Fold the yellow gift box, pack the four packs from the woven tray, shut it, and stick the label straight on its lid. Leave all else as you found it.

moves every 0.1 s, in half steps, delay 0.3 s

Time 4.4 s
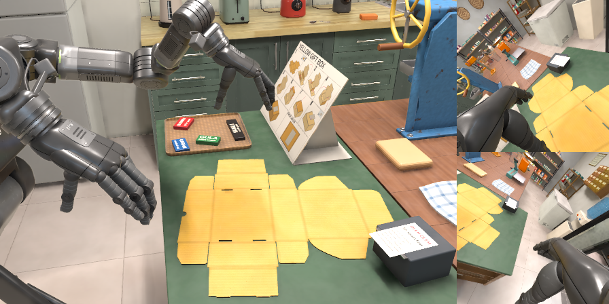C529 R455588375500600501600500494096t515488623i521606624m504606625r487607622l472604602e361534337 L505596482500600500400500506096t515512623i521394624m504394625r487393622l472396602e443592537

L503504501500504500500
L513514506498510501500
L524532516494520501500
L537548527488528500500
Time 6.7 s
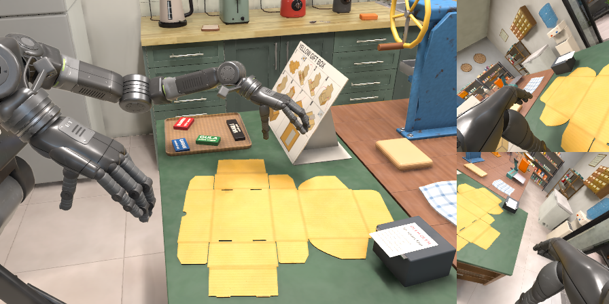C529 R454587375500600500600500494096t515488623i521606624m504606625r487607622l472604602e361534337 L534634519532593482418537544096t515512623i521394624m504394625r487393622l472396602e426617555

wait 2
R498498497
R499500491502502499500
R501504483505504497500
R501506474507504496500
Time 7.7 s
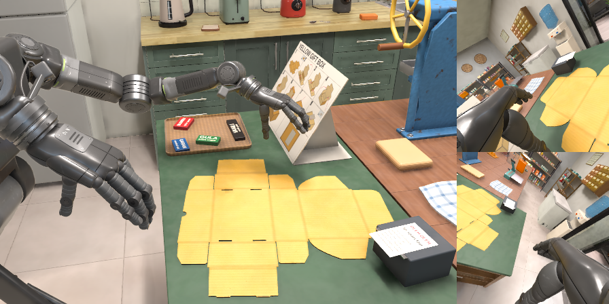C529 R455589372502600503600499492096t515488623i521606624m504606625r487607622l472604602e360538335 L534634519533593482418538543096t515512623i521394624m504394625r487393622l472396602e425617555

R508542463514504496500
R511552468516502495500e497596476
R515560477516500495500e502606480
R520570490517498497500e512610486
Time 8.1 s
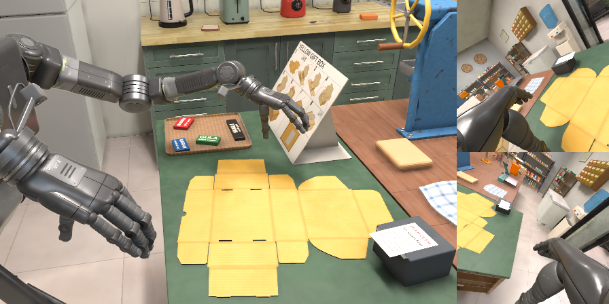C529 R456594364506599513599496488096t515488623i521606624m504606625r487607622l472604602e357551330 L533634519533593482418538544096t515512623i521394624m504394625r487393622l472396602e425617555

R525576506517496497500e520610495 Le498500501
R527582521513494499500
R532582539505490497500
R532584551497488499500
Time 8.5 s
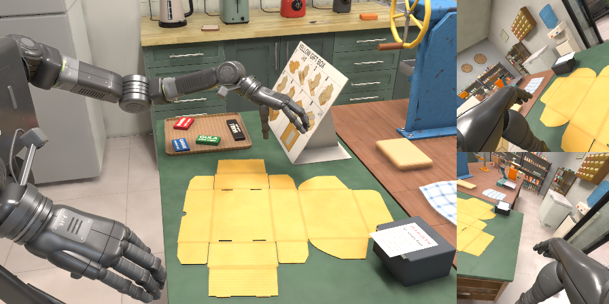C529 R460607359509597525599494488096t515488623i521606624m504606625r487607622l472604602e358572326 L533634519533593482418538544096t515512623i521394624m504394625r487393622l472396602e425617555

R536576560495488499500e554600533
R538566575493486500500e563600544
R539556589490482499500e568590552
R539544598488482495500e571576558
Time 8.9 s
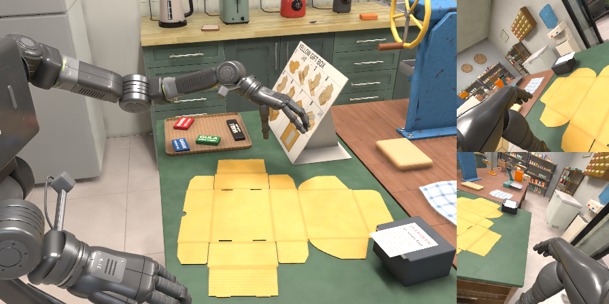C529 R467625365508595530600494494096t515488623i521606624m504606625r487607622l472604602e365596328 L534634518533593482418538544096t515512623i521394624m504394625r487393622l472396602e425617556

R540534607487482494500e572566562
R537520609489480493500e572556567 L497498502
R535508610488480491500e569544569
R529500608488482491500e565536571
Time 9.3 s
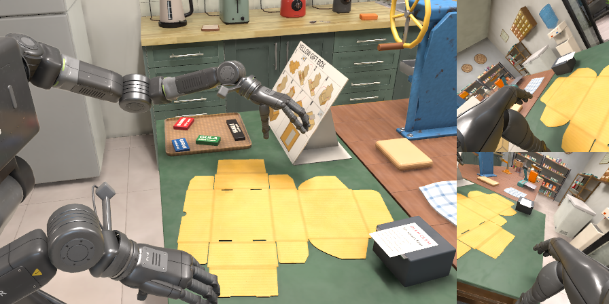C529 R476638383505597525600493507096t515488623i521606624m504606625r487607622l472604602e380615339 L534634519533593482418538543096t515512623i521394624m504394625r487393622l472396602e425617556

R525492601488484491500e560526566
R521488594488484491500e554520563
R516484586489486490500e546514559
R512482574491488489500e539508549
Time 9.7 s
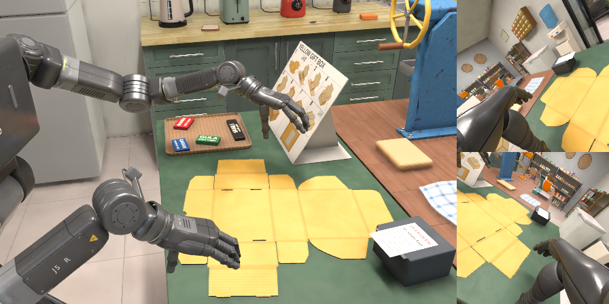C529 R484641406507598516597489521096t515488623i521606624m504606625r487607622l472604602e395625353 L534634519533593482418538543096t515512623i521394624m504394625r487393622l472396602e425617556

R507482559492492491500e531504540
R504484546494494494500e525502534
R501486532497494495500e517502525
R499492517498496497500
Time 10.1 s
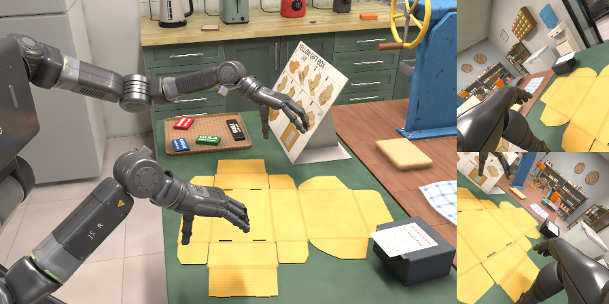C529 R488638424513599509593485532096t515488623i521606624m504606625r487607622l472604602e405628365 L534634519533593482418538543096t515512623i521394624m504394625r487393622l472396602e425617556

R499496505
hold
hold
hold
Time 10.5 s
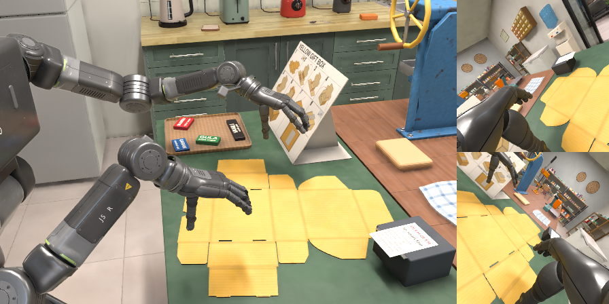C529 R489636432516599506591483537096t515488623i521606624m504606625r487607622l472604602e409629371 L534634519533593482418538543096t515512623i521394624m504394625r487393622l472396602e425617556

hold
hold
R496496498
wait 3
Rm500499500
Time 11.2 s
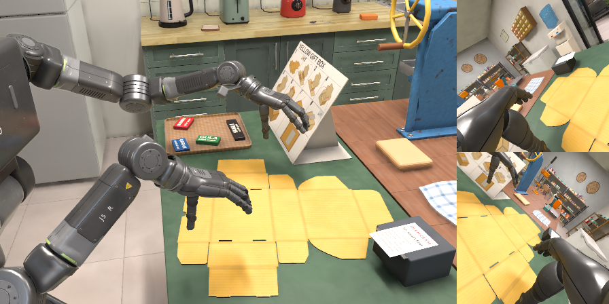C529 R489636432516598506591483537096t515488623i521606624m504606625r487607622l472604602e409629371 L534634519533593482418538543096t515512623i521394624m504394625r487393622l472396602e425617556

Ri498500500m500485500r500492501l500499501
Ri496500500m500453485r500462496l502480507
Ri495500500m501445465r502437471l505448498
Rm502459453r502447450l507438471
Ri498500500m502483465r502475452l505460452
Rr501496473l502487464
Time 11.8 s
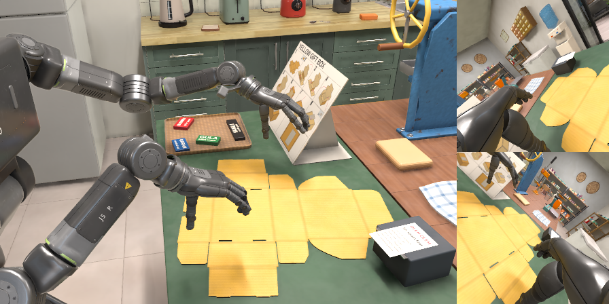C529 R489636432516598506591483537092t515488623i519606624m504585623r487592623l472599605e409628370 L534634519533593482418538543096t515512623i521394624m504394625r487393622l472396602e425617556

Rm501499495l500500483
hold
Rm500500499r500500499l500501497 Lm500501500
Li498500500m500515500r500508501l500502501
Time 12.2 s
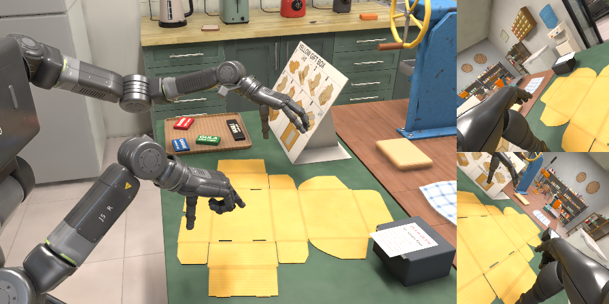C529 R489636432516598506591483537072t515488623i516605624m506544576r490540569l478538565e409628370 L534634519533593482418538543096t515512623i521394624m504394625r487393622l472396602e425617556

Li496500500m500547485r500538496l502520507
Li495500500m501555465r502563471l505551498
Lm502541453r502553450l507562471
Rl501500500 Li498500500m502517465r502526452l505541452
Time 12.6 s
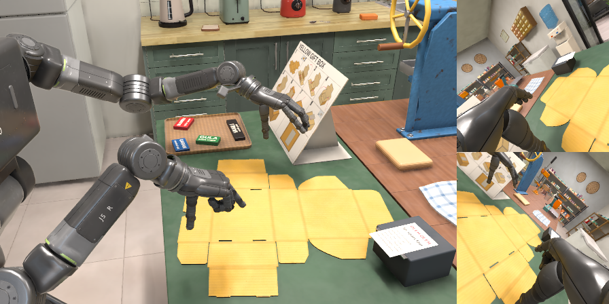C529 R489636432516598506591483537072t515488623i515606624m506544574r490540566l478539560e409628370 L534634519533593482418538543096t515512623i521394624m504398625r488395622l472396603e425617556

Lr501504473l502513464
Lm501501495l500499483
Ll500499496
R497516499t500505501i500495501 L497516499t500495501i500505501m500500499r500500499l501500497
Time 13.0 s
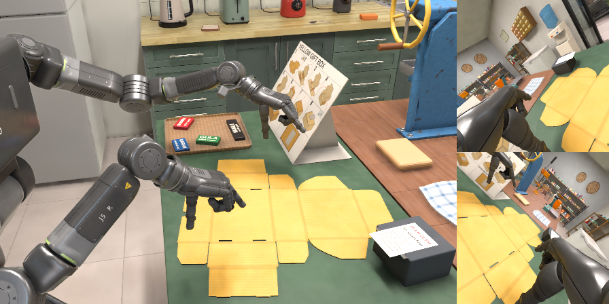C529 R489636432516598506591483537072t515488623i515606624m506544574r490540566l478539560e409628370 L534634519533593482418538543072t515512623i516396624m506455580r490460576l479462578e425617556

R498548501t500511502i500490502 L497548502t500489502i500511502
R498572501t500511501i500488501 L495572503t500488501i500512501
R498578504t500511499i500494500 L498578504502500499500t500489499i500506500l500500499
R497560502t500503500i500496500 L497560502t500497500i500504500
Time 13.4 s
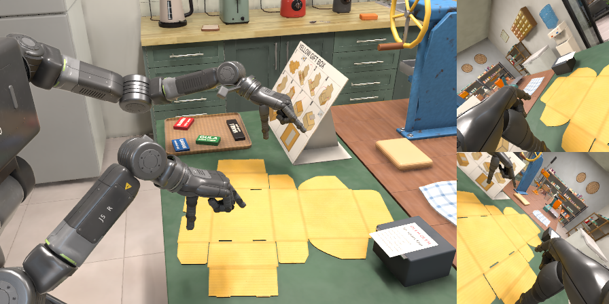C529 R489637432516598507591483537070t515489623i515604624m506544574r490540566l479539560e409629370 L534635519533593482418538543070t515511623i515396624m507456575r490460567l479461561e425617556

R497530499t500503499i500496498 L496528500t500497499i500504498
R499504498t500504501i500495501l500500499 L497502499t500496500i500504500
Rt500514500i500488501m500500498r500500498l500500498 Lt500486500i500511501m500500498r500500498l500499498
Rt500502499i500499500m500499500r500500499l500499500 Lt500498500i500502500m499500500r500500499l500499500
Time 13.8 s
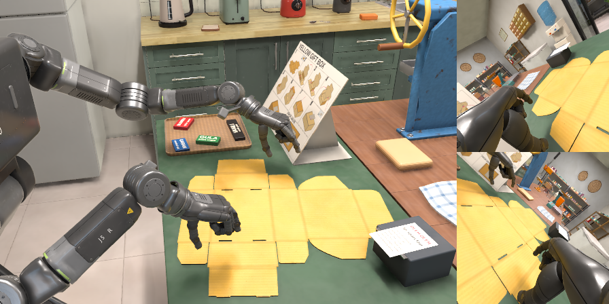C529 R489652432516599506591483537051t515502624i516593625m506544574r490540566l479539560e403635371 L533650520533593483418537544051t515498624i516407625m506456574r490460566l479461560e422623554

Rt498497499i500503498m500500501l500500501 Lt499503499i499498499m500500501r500500501
Rm500500501r500500501l500500501 Lt498506499m500500501r500500501l500500501
Rt499497499 L499496498t500504499
Rt500499500
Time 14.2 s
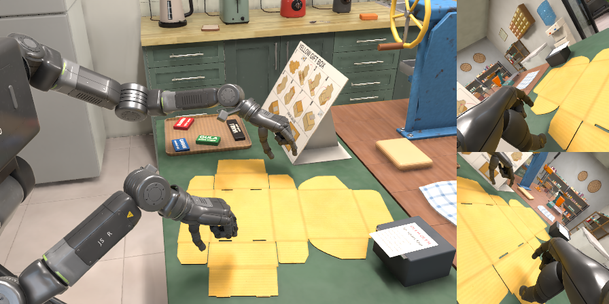C529 R489653432516598506591483537038t515511624i516583626m506544573r490540565l479539559e403635371 L533651520533593483418538544038t515489624i516416626m506456573r490460565l478461559e422623554

hold
Rt501500500
hold
R497502499 L499500498
R497520499 L497520499
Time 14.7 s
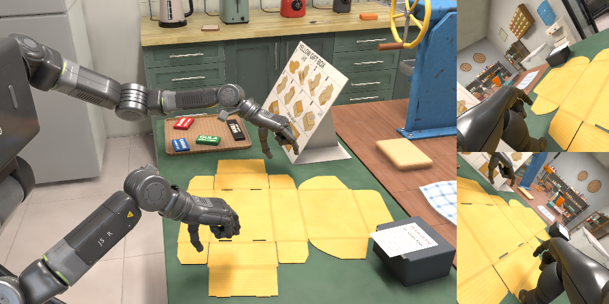C529 R489653432516598506591483537047t514504624i515590624m506544574r490540566l478539560e403635371 L533651520533593483418538544047t515496623i515411624m506456574r490460566l478461560e422623553

R497540499 L497540499
R498546501 L497546499
R500538500 L499536498
R499530498 L497528499
R497526499 L497524499
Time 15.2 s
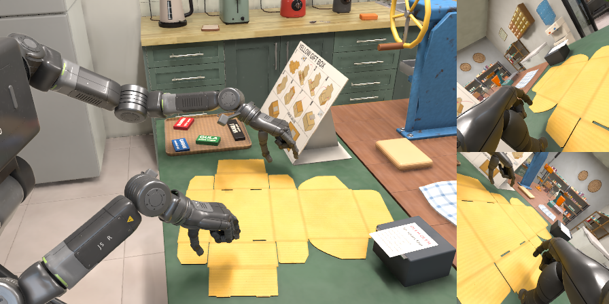C529 R489657432516599507591483537047t515505623i515590624m506544574r490540566l478539560e401636372 L533655520533593483418537544047t515496623i515411624m506456574r490460566l478461560e422624552

R499514503 L495514496
R503504505 L489504493
R491498501t499500500 L479498492t498500501
R475498494t499500500 L469498491
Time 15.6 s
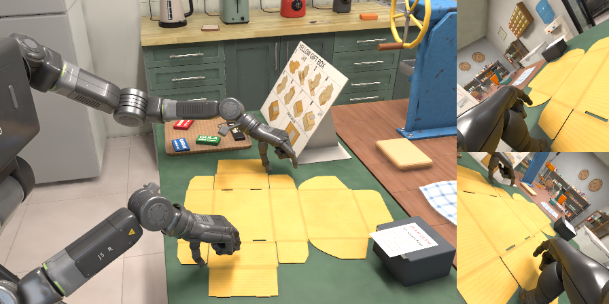C529 R489665432516599507591483537047t515505623i515590624m506544574r490540566l478539560e399638372 L533663520533593483418538544047t515496623i515411624m506456574r490460566l478461560e422626550

R462498487 L459498490
R459498485 L452498489t500501500
R454498485t501499500 L448498487
R454498485 L446498488t501502499
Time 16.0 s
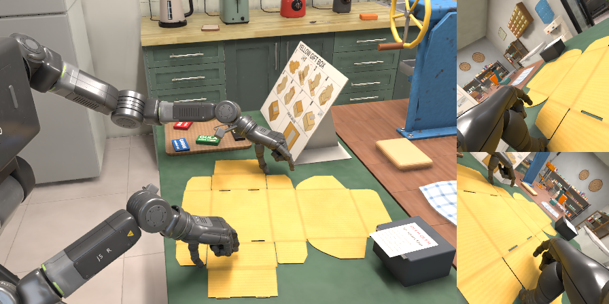C529 R488666433516598506591483537047t514505623i515590624m506544574r490540566l478539560e398639372 L530663518533593483418538544046t513495624i515411624m506456574r490460566l478461560e418628552

R455498487 L449498488
R457498486t498500500 L452498489t501502499
R462498487t501500500 L459498490
R468498489t501500500 L464498491
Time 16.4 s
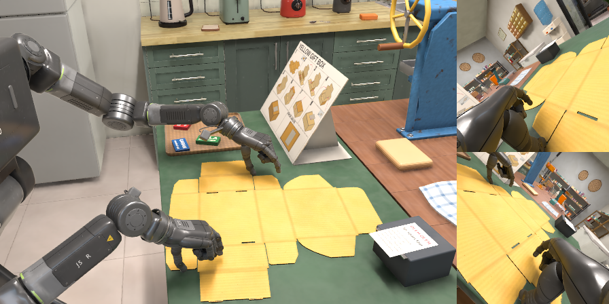C529 R479665430516598507591482537048t514504623i515590624m506544574r490540566l478539560e391640367 L519663516533593483418538544046t513495624i515411624m506456574r490460566l478461560e410633558

R481498495 L478498494t501501500
hold
hold
Rt498500500
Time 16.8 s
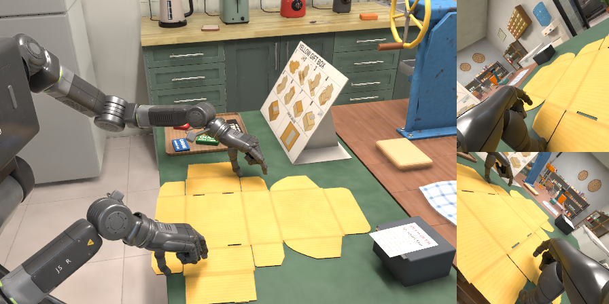C529 R471665427516598507591482537048t515504623i515590624m506544574r490540566l478539560e384640363 L510663514534593483418538544047t513496623i515411624m506456574r490460566l478461560e403635561

Rt498501500 Lt501500501
Rt501500500
L500500500
L500502500t502500500
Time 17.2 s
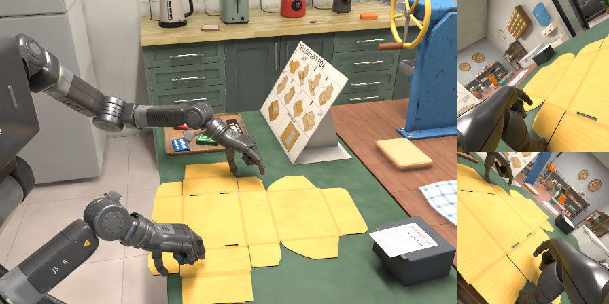C529 R470665427516598507591483537048t513504623i515590624m506544574r490540566l478539560e384640363 L509663514533593483418538544048t514496623i515411624m506456574r490460566l478461560e402636561

Lt502500499
Lt501500499
Rt498501500 Lt499500500
Lt497500500
R498488501501500497500t500503496i499494491 L500492500502506503500t500497496i501505491
R497470502501504495500t502508489i501488483 L502476499508520505500t501492489i501510483
R490464511502506492500t502511484i501489485 L500462496510530506500t502489485i501510485
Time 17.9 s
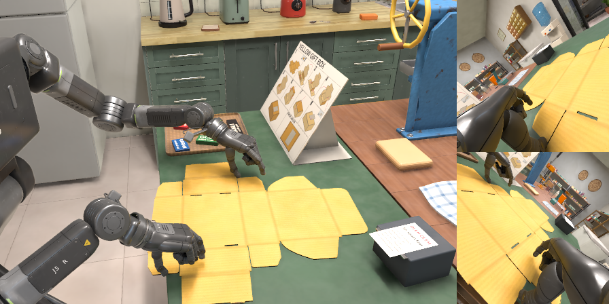C529 R470665427516598507591483537047t514504623i515590624m506544574r490540566l478539560e384640363 L510663514533593483418537544047t515495623i515411624m506456574r490460566l478461560e402636561

R481472523502508492500t501507489i500497493 L492464491511534507500t502491493i500501501
R470486536502508492500t500504494i500499499 L483474480512534509500t500487495i501510498m500500498r500500498l501500498
R461496549504508491500t500502499i500498499 L472482468512534509500t500498497i500502497m500501500r500499500l501500500
R457504553504506491500t500506499i501493498m500500497r500501498l500500498 L464490459512534509500t500495498i501507496m500500499r500500499l501500499
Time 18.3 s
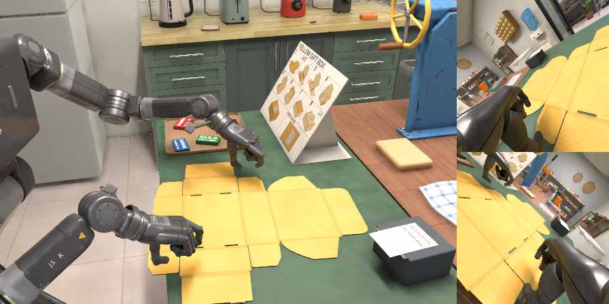C529 R469660429520598507592478534031t516514610i516577608m506544574r490540566l478539560e384640363 L509659513527595484425531558031t516485611i516422609m506456574r490460566l478461560e407631563

R457506556502506492500t500500499i500499500m499500500r500501500l501500500 L461492454511534510500t501504498i500496499m500500501r500500501l500500501
R457508556502508492500t500504499i500497500m500500499r500500499l501500499 L462492452511534510500
R455508557502508492500t500498499i499504501m500500502r500499501l500500501 L462494452512534509500t500504499i500496499
R456510554504506491500e464524545 L462492452512534509500
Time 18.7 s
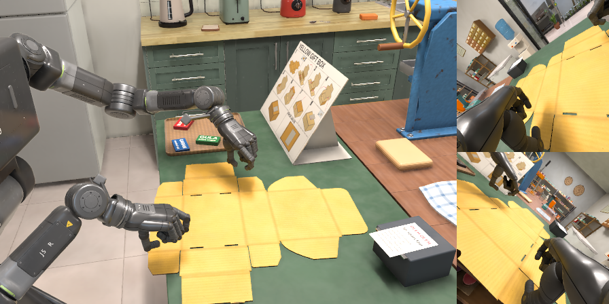C529 R461660439527596508592472528024t516519607i517573607m506544573r490541565l478539559e379646370 L503656507517598487440520578022t516479608i516427609m506457573r490460565l479460559e412626564

R461512549503504489500m500500501r500500501e463518536 L461492454512534509500
R468516540503504489500i500501500e462514530 L464496454511534510500
R473520532503502489500 L466500455511534510500
R483524522505500488500 L471512464510528508500
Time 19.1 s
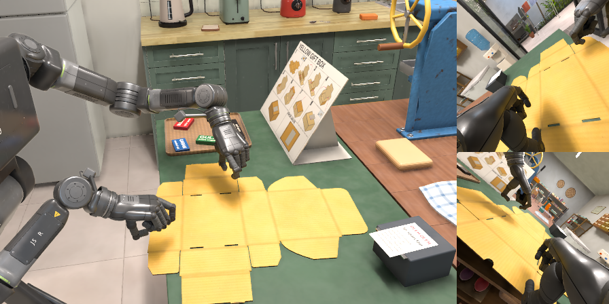C529 R453662451534594508591465523027t516518606i516576608m506544574r490540566l478539560e372653381 L495655497508599493461510591028t516483607i516424608m506456574r490460566l479461559e417624560

R492530510505498485500 L479530473508518505500
R501530502503498486500 L486548485504508502500
R509524499503498489500 L494560494
R517516501503498493500 L499558498
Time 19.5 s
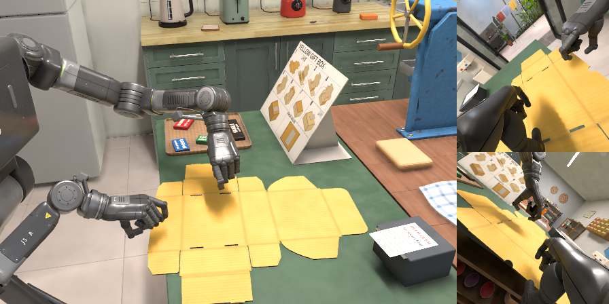C529 R449666458542590510588457521028t516517606i516577608m506544574r490540566l478539560e364655385 L488657489501600499482501598028t516483607i516423608m506456574r490460566l479461559e422622555

R522508501501498497500 L500542500
R526502501 L500530500
R529498502501500497500 L500526500
R524484502500500500500 L499520498
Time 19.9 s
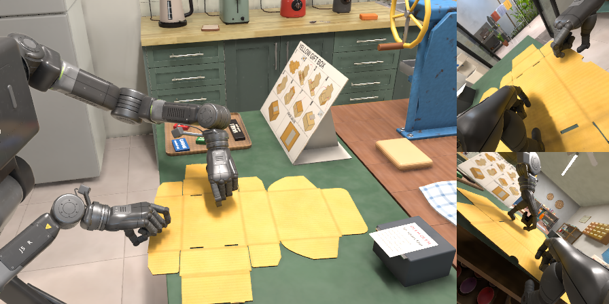C529 R451671458548587512584451521028t516517606i516577608m506544574r490540566l478539560e360655384 L486669488500600500484500599028t516483607i516423608m506456574r490460566l479461559e421626552

R516458500499498505500
R517442501498498508500e550494498
R527438503500498507500t500501500e559492505
R535442505500498507500e564490513
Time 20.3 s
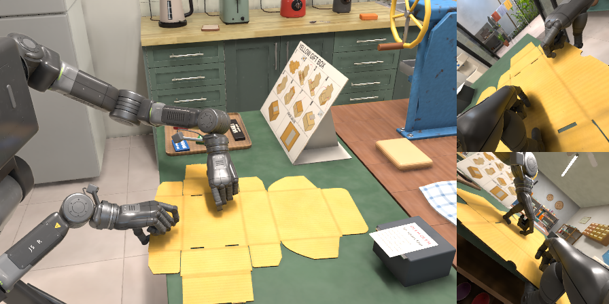C529 R456669459548587512584451522028t516517607i516577608m506544574r490540566l478539560e364655385 L487671488501600500483500599028t516482606i516423607m506456574r490460566l479461559e420627551

R545450506498498508500t501502499 L497520502
R555458507498500508500 Li499500502
R562470507498500508500t501502498
R566484505498498508500
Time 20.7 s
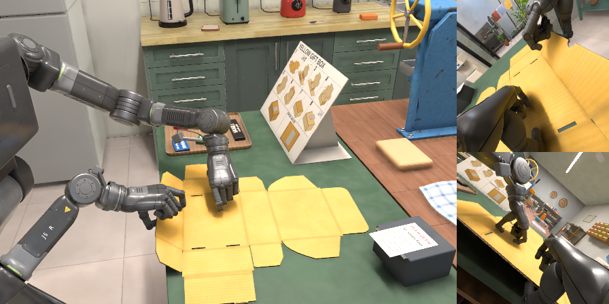C529 R461658459543590512586455524029t515516608i516577608m506544574r490540566l478539560e375654386 L487671488501600500483500599028t516482606i516423607m506456574r490460566l479461559e420627551

R569494506498498508500t500502498 Lt500501500
R564506506498498508500t500502498 L494520501501502502500
R554516505498498508500e544478504
R539518503499500505500e535480496 L495520503
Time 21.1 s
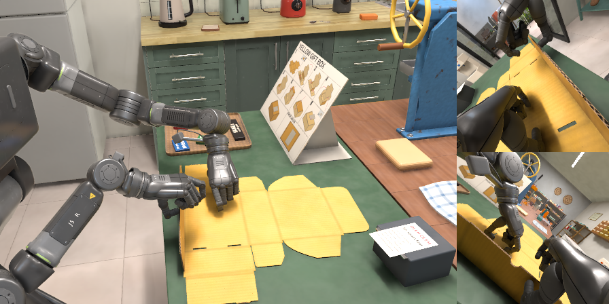C529 R473653460538592511588461525028t517517607i516577608m506544574r490540566l478539560e389650390 L487671488501600500483500599027t516482606i516423607m506456574r490460566l479461559e420627551

R522512498t499501499
R503502498
R489494497t498500500
R475488496t498499500
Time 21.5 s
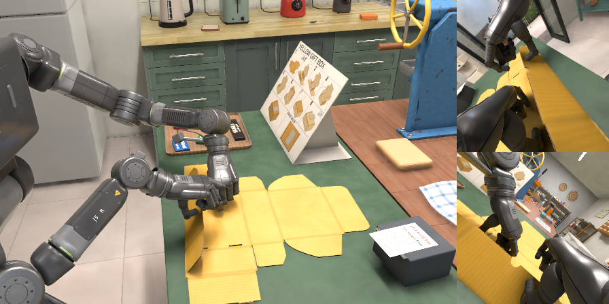C529 R483656461533594510590466527026t517519606i516577608m506544574r490540566l478539560e398646392 L487671488501600499484501599027t516482606i516423607m506456574r490460566l479461559e420627551

R456486493 Lt500502500i500500502
R445486493 Lt500502501
R443484494
R453472495t500499500
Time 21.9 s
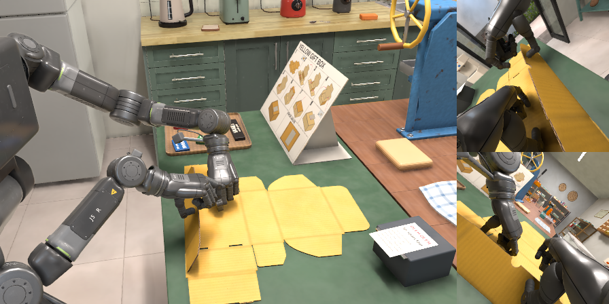C529 R479654461533594510590465526027t516519606i516577608m506544574r490540566l478539560e397646391 L487671488501600499484501599027t516482606i516423607m506456574r490460566l479461559e420627551

R468452498
R486452499 Li500500502
R496472500
Rt501500500
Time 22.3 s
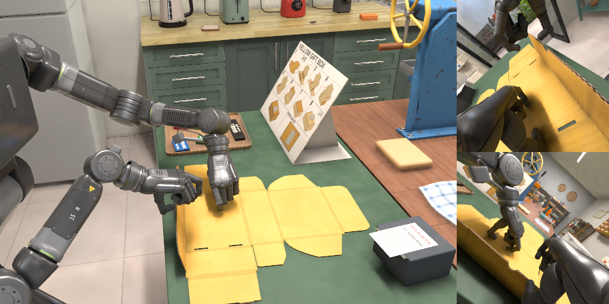C529 R468649460533594510590465526027t515518606i516577608m506544574r490540566l478539560e392648389 L487671487501600499484501599028t516483607i516424607m506456574r490460566l479461559e420627551

hold
hold
hold
Li499499502
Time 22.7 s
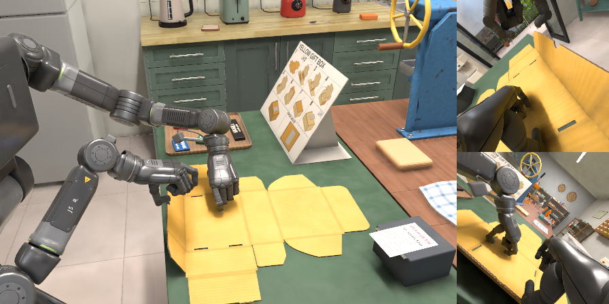C529 R467644460533594510590465526028t516517606i516577608m506544574r490540566l478539560e394648390 L487671487501600499484501599028t516483607i516424607m506456574r490460566l479461559e420627551

R503500501
hold
Lt499502500
R502500499
hold
R501502495498498501500 Li499498502
R498508469498484504500e500486449
R494514443495470508500e494472408
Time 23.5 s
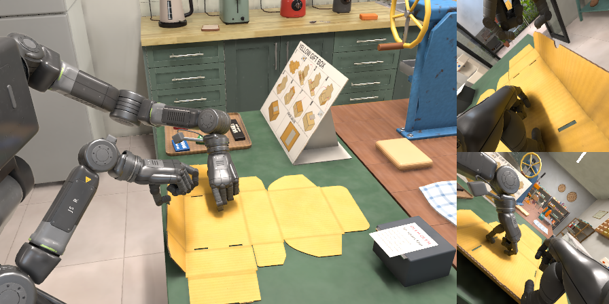C529 R467644460533594510590465526028t516517606i516577608m506544574r490540566l478539560e394648390 L487671487501600499484501599028t516483606i516424607m506456574r490460566l479461559e420627551

R493518425494464510500
R491518426496464509500
R491518426496464509500
R490518429494464510500
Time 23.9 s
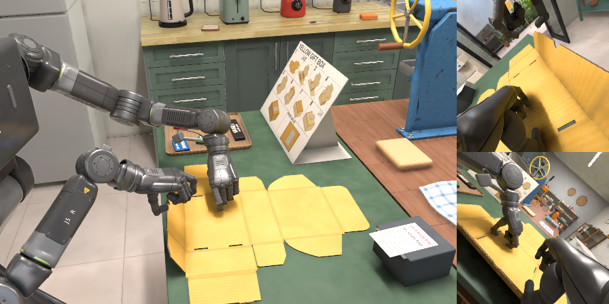C529 R466647452528595511586470540028t516517606i516577608m506544574r490540566l478539560e394645380 L487671488501600499483501599027t516482606i516424607m506456574r490460566l479461559e420627551

R494522439496468509500
R499528452497472507500
R509538476499478505500
R520544498499482503500 Li499497502
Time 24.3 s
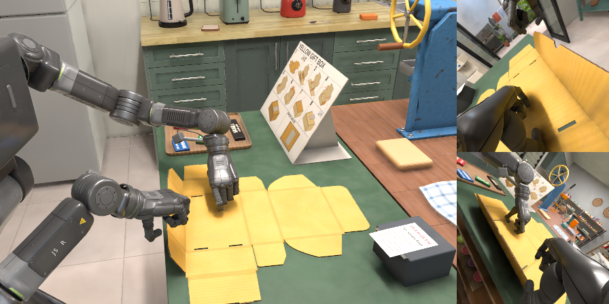C529 R464651436519597514575477562028t516517606i516577608m506544574r490540566l478539560e390635359 L487671487501600499483501599028t516483606i516424607m506456574r490460566l479461559e420627551

R530528512500478500500
R537504520498472501500
R540484525498466501500
R537478531498464501500
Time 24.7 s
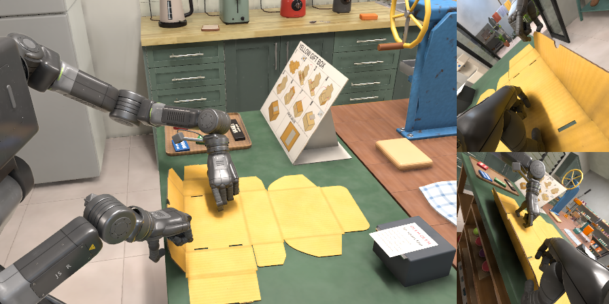C529 R466659432513598515564479574028t516517606i516577608m506544574r490540566l478539560e389630353 L487671487501600499483501599028t516483606i516424607m506456574r490460566l479461559e420627551

R531476540498462501500
R524478548498462501500t499500500
R514484555500462500500
R502490559500462500500 Li499496502
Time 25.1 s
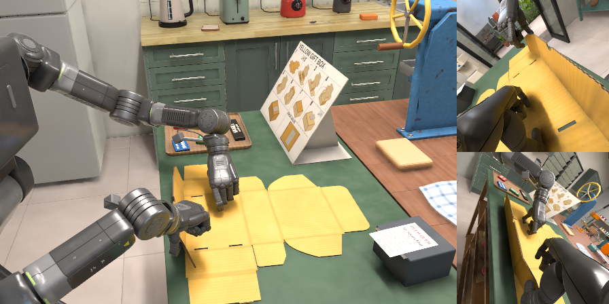C529 R473656438509598517544481588028t517517607i516577608m506544574r490540566l478539560e400627358 L487671487501600499483501599028t516483606i516424607m506456574r490460566l479461559e420627551

R493494558498462501500t500501499
R483498554497464499500
R476504547497464499500
R472508535498466501500t500501500
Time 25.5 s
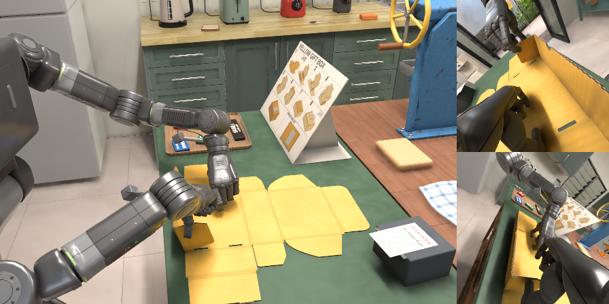C529 R475653449504598519518481597029t516516607i516577608m506544574r490540566l478539560e412624368 L487671487501600499483501599028t516483606i516424607m506456574r490460566l479461559e420627551

R482506520498478501500
R494500506
R499482491 Li499496503
R498464480
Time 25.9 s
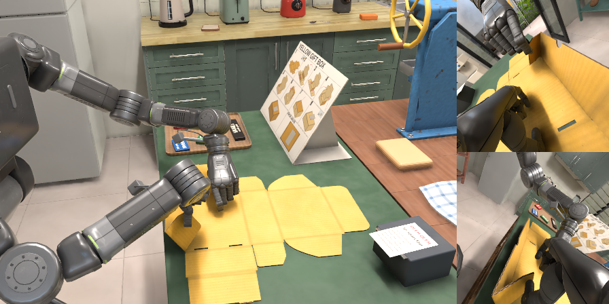C529 R470654458499598517493483598027t516518606i516577608m506544574r490540566l478539560e418623377 L487671488501600499484501599027t516482606i516424607m506456574r490460566l479461559e420627551

R497448472
R504448467500502500500
R538478466498510497500t500499500
R575516465497520495500
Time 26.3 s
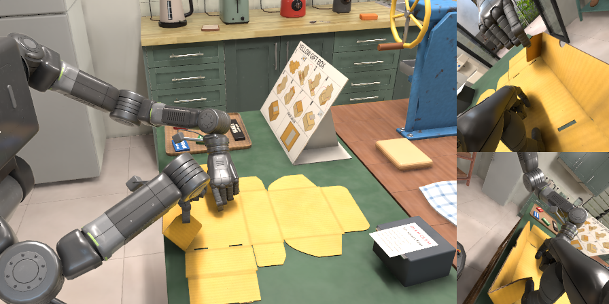C529 R470649456499599517492483598027t516518607i516577608m506544574r490540566l478539560e418622376 L487671488501600499484501599027t516482606i516424607m506456574r490460566l479461559e420627551

R595536464496526493500
R597538463495526491500
R595536464494526490500
R597536463494526490500e520484523
